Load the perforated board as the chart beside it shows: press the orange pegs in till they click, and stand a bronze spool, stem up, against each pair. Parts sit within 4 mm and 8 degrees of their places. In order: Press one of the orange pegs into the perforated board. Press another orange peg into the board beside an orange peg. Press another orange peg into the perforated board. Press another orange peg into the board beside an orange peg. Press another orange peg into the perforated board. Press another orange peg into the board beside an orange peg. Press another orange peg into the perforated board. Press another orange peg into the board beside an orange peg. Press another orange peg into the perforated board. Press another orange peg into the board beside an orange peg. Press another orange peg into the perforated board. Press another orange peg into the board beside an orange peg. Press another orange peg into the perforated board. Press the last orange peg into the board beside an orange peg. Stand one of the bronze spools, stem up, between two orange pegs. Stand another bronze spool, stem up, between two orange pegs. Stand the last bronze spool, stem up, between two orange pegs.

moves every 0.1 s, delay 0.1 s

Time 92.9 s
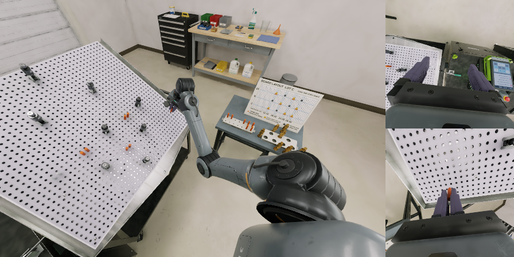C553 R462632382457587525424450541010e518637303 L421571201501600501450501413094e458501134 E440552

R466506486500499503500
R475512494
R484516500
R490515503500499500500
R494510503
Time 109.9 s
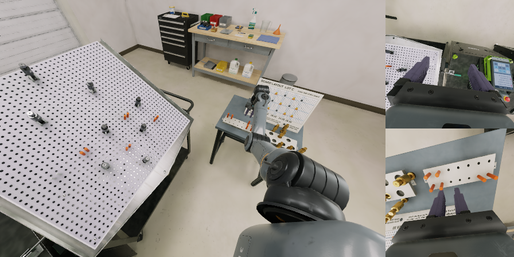C553 R606676413500600501413499550024e578630327 L421571201501600501450501413094e458501134 E440552

R508518496499500500500
R503511499
R500505501
hold
hold
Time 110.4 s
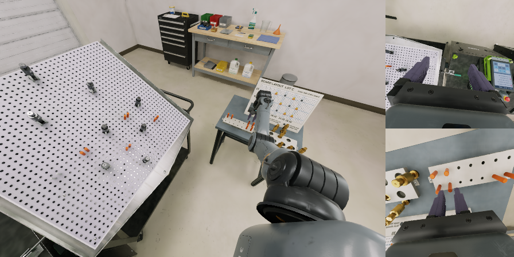C553 R610683412500600500413500550024e580630326 L421571201501600501450501413094e458501134 E440552

hold
hold
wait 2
R500508500
R500517501
R500520500
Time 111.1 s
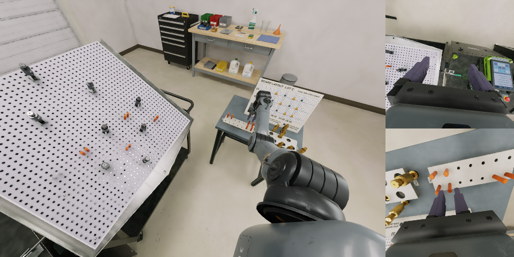C553 R610685412500600500413500550024e580630326 L421571201501600501450501413094e458501134 E440552

R500517500500500500476
R500512500
R500507501
hold
R500502500
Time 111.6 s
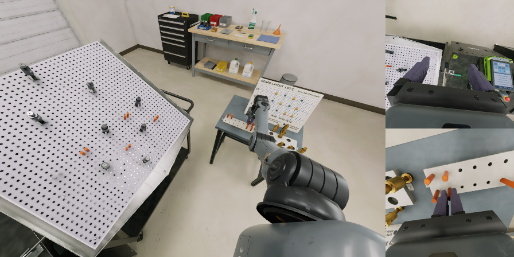C553 R610692412500600500413500550010e580629327 L421571201501600501450501413094e458501134 E440552

hold
hold
R500495500
R499487500
R496480500
R490476501500500499500
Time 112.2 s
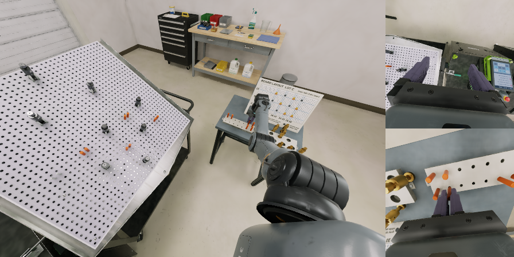C553 R609687412500600500413500550010e579630326 L421571201501600501450501413094e458501134 E440552

R476476503500501499500
R462479503501503499500
R450482502502503498500
R443485500502503498500
R440487496503503499500
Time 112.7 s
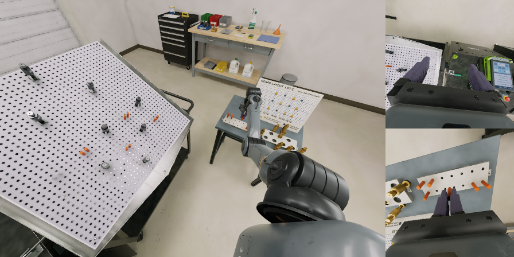C553 R584675412504600504416501554010e570635323 L421571201501600500450501413094e458501134 E440552

R440488493505502500500
R440490489505502500500
R441491486505502501500
R441490484505501503500e477513481
R442490480505500503500e477513479
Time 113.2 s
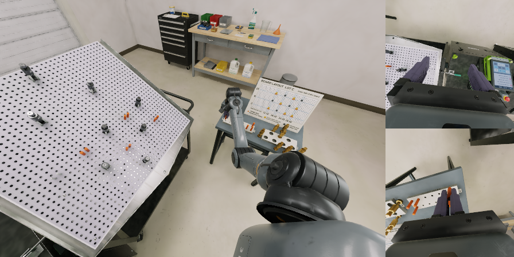C553 R554669406503599513418495557010e558643313 L421571201501600500450501413094e458501134 E440552

R443490477505499504500e481512478
R444490474505499505500e484511477
R446489471505499506500
R447488469504499506500
R449487467503499507500
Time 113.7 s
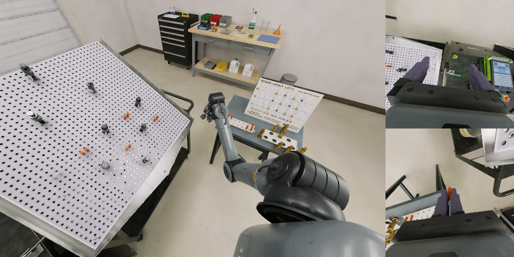C553 R523663391494597523418482554010e550649300 L421571201501600500450501413094e458501134 E440552

R450486465503498508500
R451486463503498508500
R452485462503497508500
R453484460502497509500
R453484459501497510500
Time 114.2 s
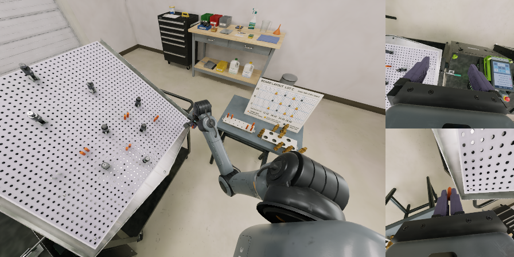C553 R494653367476593528420465549010e544653288 L421571201501600501450501413094e458501134 E440552

R454484458501496510500e484502475
R455485459500495510500e485501475
R457488462500495510500e488500479
R460492467500496508500e491500482
R465498475500496506500e492499485
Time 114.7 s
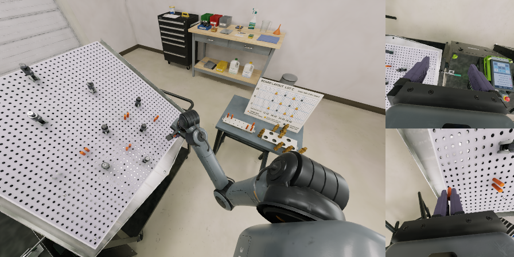C553 R472647348460588526423452543010e538653276 L421571201501600501450501413094e458501134 E440552

R470505483500497505500e494499488
R478513493499498503500e497500492
R484517500e498500495
R490514503500500501500e499500496
R494510503
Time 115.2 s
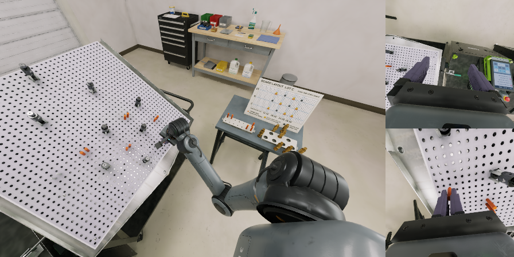C553 R460653344455586524425449541010e536653272 L421571201501600501450501413094e458501134 E440552

R498506502
hold
R500500500
hold
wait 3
R498504501
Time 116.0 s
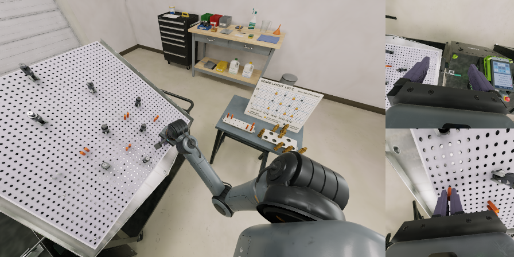C553 R460655344454586524425448541010e536653272 L421571201501600501450501413094e458501134 E440552

R496508502
R496509503
R496509503
R495509503
R495510503
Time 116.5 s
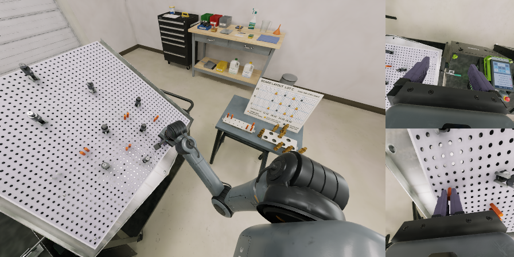C553 R458658345454586524425448541010e536653272 L421571201501600501450501413094e458501134 E440552

R497506502
R500501500
R500500500
hold
R500500500
hold
R500500500500500500514
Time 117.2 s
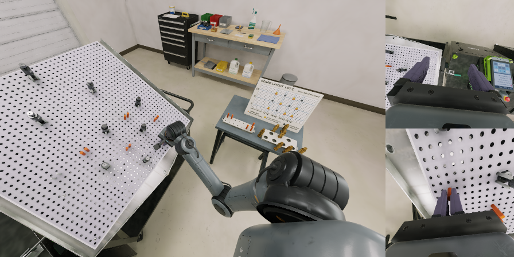C553 R458659346454586524425448541010e536653272 L421571201501600501450501413094e458501134 E440552

hold
hold
hold
hold
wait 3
R504494498
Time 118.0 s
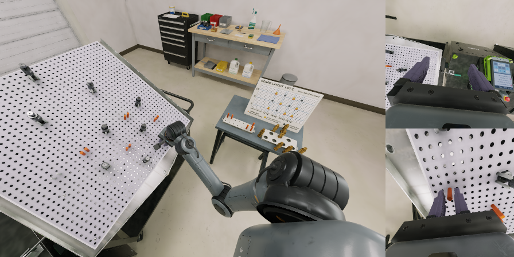C553 R458659346454586524425449541024e536653272 L421571201501600501450501413094e458501134 E440552

R507487496
R511483496
R514481499500500499500
R520485508500501497500
R527492518500502495500
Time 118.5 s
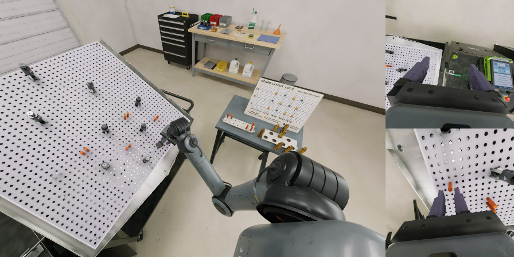C553 R465651346456587524424450541024e537653274 L421571201501600501450501413094e458501134 E440552

R535499529500503493500
R541505538500504491500
R545509543500504490500
R547511543499503490500
R549512541499503491500
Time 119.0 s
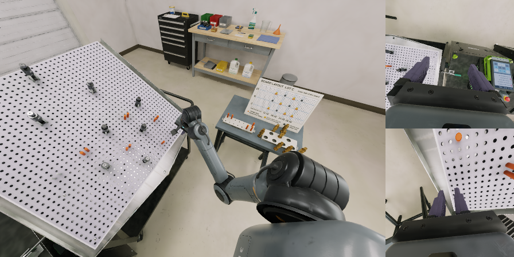C553 R487654366472593526419463546024e540652286 L421571201501600501450501413094e458501134 E440552

R550512540499504491500
R551512539498504491500
R552511537498503491500
R553511534498503492500
R555510532497503493500
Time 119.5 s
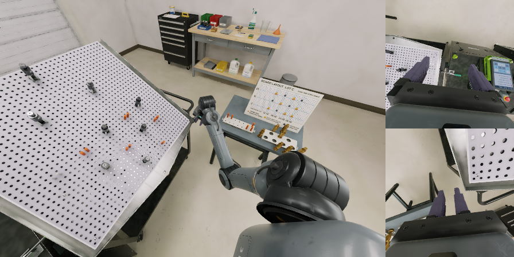C553 R516660387489597524418478553024e547650298 L421571201501600501450501413094e458501134 E440552

R557509530497502493500
R558508528497502494500
R559508525497502494500
R559507523496501495500
R560506520496501496500
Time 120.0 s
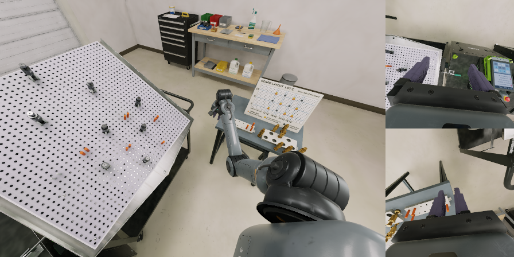C553 R548665402500599517418491556024e556645310 L421571201501600501450501413094e458501134 E440552

R560505518496501496500
R561506514496501496500
R562505511496500497500
R563506508496499498500
R563506506496498499500
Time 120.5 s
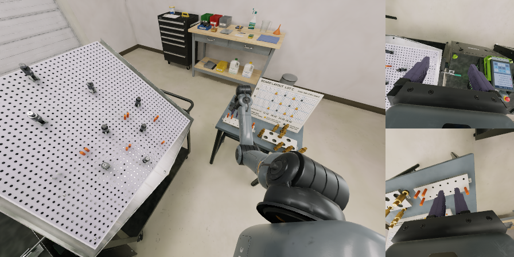C553 R582668410506599508418500557024e568639319 L421571201501600501450501413094e458501134 E440552

R562508502496497500500
R559510499496497501500
R552514495496497502500
R543517492497496503500
R529520492498497503500
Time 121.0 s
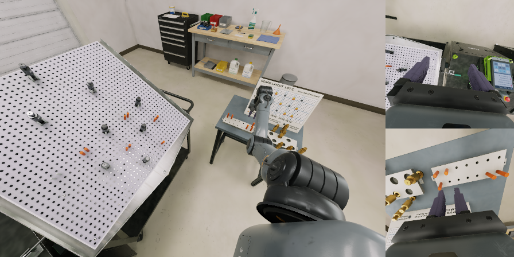C553 R612675409501600501414501551024e580631324 L421571201501600501450501413094e458501134 E440552

R518521493499498502500
R508518496
R502512498
R500506500
hold
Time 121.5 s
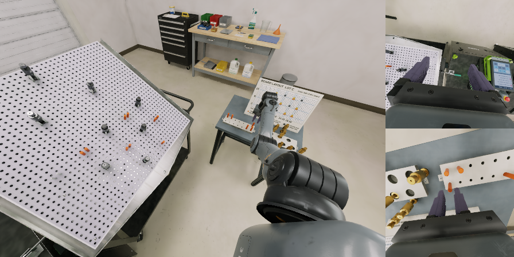C553 R617683407499600500413500550024e582631324 L421571201501600501450501413094e458501134 E440552

R500500500
hold
hold
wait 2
R499508500
R499517500
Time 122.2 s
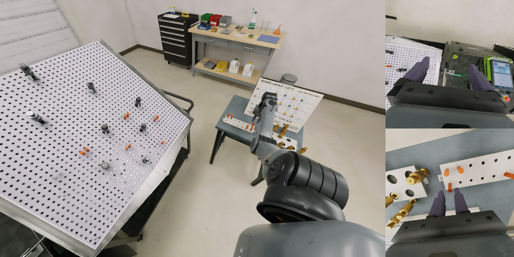C553 R617684407500600500413500550024e582631324 L421571201501600501450501413094e458501134 E440552

R500520499
R500518499500500500476
R500512500
R500506501
hold
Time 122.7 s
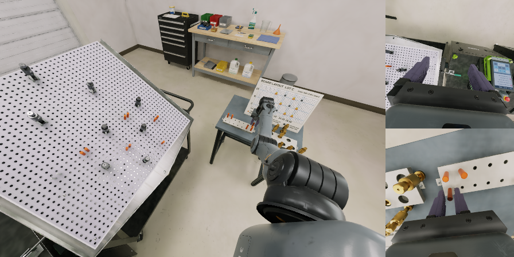C553 R617692407500600500413500550020e583631324 L421571201501600501450501413094e458501134 E440552

R500500500
hold
hold
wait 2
R500493500
R499486500
